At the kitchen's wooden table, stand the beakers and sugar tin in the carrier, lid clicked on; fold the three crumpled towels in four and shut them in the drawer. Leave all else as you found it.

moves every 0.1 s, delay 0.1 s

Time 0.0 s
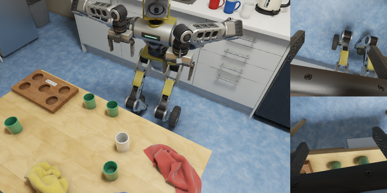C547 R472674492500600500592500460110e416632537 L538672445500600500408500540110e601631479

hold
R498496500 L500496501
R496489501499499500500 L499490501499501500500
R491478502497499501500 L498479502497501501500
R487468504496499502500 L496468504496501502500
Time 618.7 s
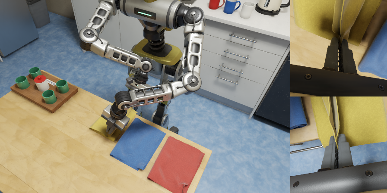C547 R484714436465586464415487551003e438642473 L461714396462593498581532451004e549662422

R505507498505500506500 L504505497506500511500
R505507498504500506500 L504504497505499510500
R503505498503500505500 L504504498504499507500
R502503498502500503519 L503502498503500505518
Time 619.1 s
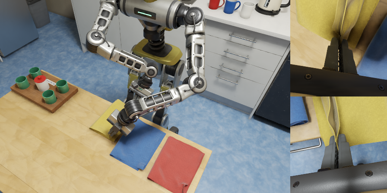C547 R487717435457585470417476549003e446644471 L463717394449586506575548455004e556666424

R503501498 L503501498
R505499497501500500516 L505499498501500501514
R508496496 L508496497500500500500
R511493494 L511494494
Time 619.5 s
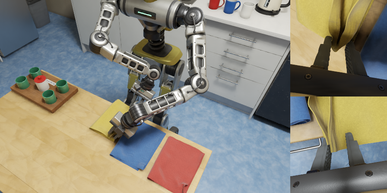C547 R488717434455585472417472549025e450644471 L465717393445583509573553457024e559667424

R513490493 L513490493
R514487492 L514487492
R513483492 L513483492
R512480493 L511480493
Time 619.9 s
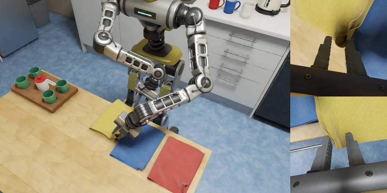C547 R493713431455585472417472549025e454643470 L470713390445583508573553457024e562665423

R508478496 L508478496
R505480498 L505480498
R502488498 L502488499
hold
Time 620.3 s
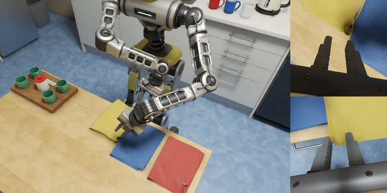C547 R497704429455585472417472549025e456639468 L474704388445583508573553456024e566662422

hold
hold
hold
R499500501500500500519 L500500500500500500540
R496499502499500499500 L503501501500500499540
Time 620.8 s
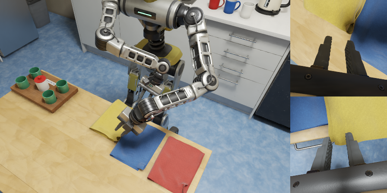C547 R497703429455585472417472549025e456638468 L474703388445583508573553457024e566661421

R491497503498500497500 L507501502500500497540
R483493506497500494500 L510501503499501494524
R476491509497500491500 L513501504498501492500
R471490511497500489500 L516502505498501491500
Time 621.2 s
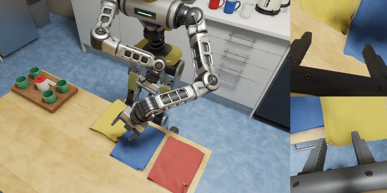C547 R492701431461587469416480549044e444636470 L477703389450586508576548455088e567660421

R468488512496501488500 L519502505498502490500
R467488513495501488500 L519502505498502489500
R467488513495500488500 L519502506499501489500
R467487512496500488500 L519503506498501490500
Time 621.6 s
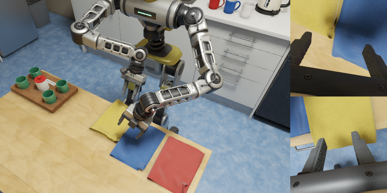C547 R480697436475590464414496551044e426634477 L484704391462592506580536453088e569658420

R468486512496500488500 L519504505498501490500
R468487513495500488500 L518508506499501489500
R467487513495500488500e457493549 L517510506499501489500
R467487513496500488500 L516513507498501489500
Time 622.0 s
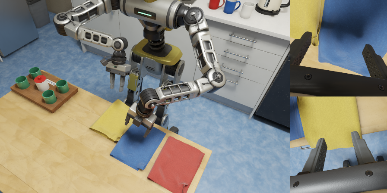C547 R466691442492590456415516550044e404633494 L493706393477597503584521451088e571656420

R468487512496500488500 L515514507499501489500
R470488512496500489500 L512514506499501490500
R472489510496500490500 L510513505499500491500
R480492507497500493500 L509511504499500494500
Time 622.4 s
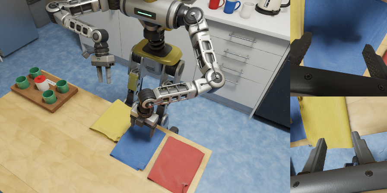C547 R452685448507586450419535548044e390630518 L499712396493600501586506449088e571657420

R488495505499500496500 L507508503500500496500
R495498502500500498500 L504504502
hold
hold
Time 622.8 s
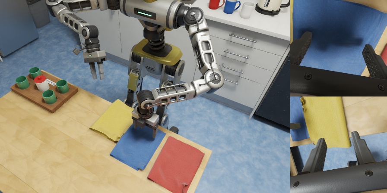C547 R446682450514584448422542547044e388629530 L502716397500600500586500449088e571658420

R500500500500500500500
hold
hold
hold
L499500501
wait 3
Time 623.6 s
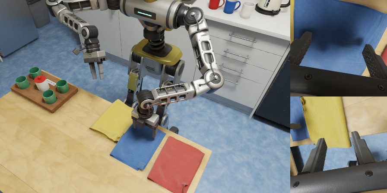C547 R446682450514584448422542547044e388629530 L502716397500600500586500449088e570658420

L500502500
L500503500
L500504500
L500504500
L500505500
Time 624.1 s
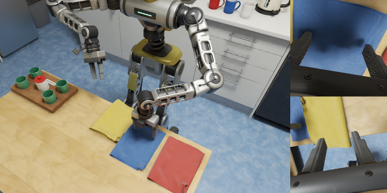C547 R446682450514584448422542547044e388629530 L502717397500600501586500449088e570658420

L500505500
L500504500
L500504500
L500504500
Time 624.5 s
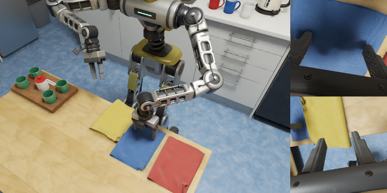C547 R446682450514584448422542547044e388629530 L502719397500600500586500449088e570659421

L500504500
L500504500
L500505500
L500505500
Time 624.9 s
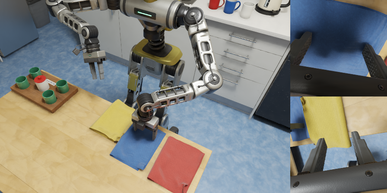C547 R446682450514584448422542547044e388629530 L502721397500600500586500449088e570660421

L500504500
L500504500
L500504500
L500505500500500500497
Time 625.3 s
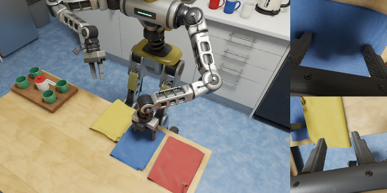C547 R446682450514584448422542547044e388629530 L502722397500600500586500449088e570660421

L500506500500500500509
L500500500
hold
hold
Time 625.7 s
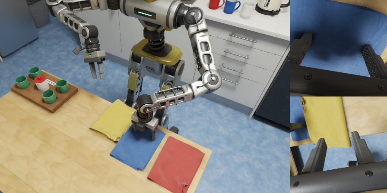C547 R446682450514584448422542547044e388629530 L502722397500600500586500449087e569660421

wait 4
L501502500
L500503500
L500503500
hold
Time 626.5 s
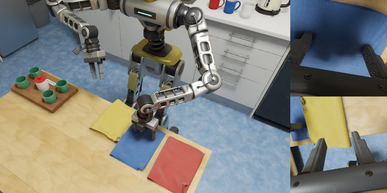C547 R446682450514584448422542547044e388629530 L502723397500600500586500449087e569660421

hold
L501503500
L501503501
L502503502
L504503504
L506503505
L507503506
